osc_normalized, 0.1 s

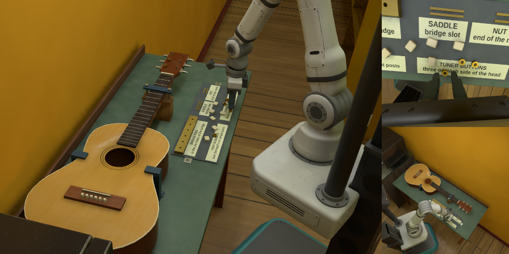R 409 -27 34, 0 0 -100, 61 -79 0, 22. Base. Camera -342 1083 940, 51 -61 -61, -74 -67 5

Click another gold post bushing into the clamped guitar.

[-0.001, 0.000, -0.030, 0.000, 0.000, 0.000, 0.61, 0.000, 0.000, 0.000]
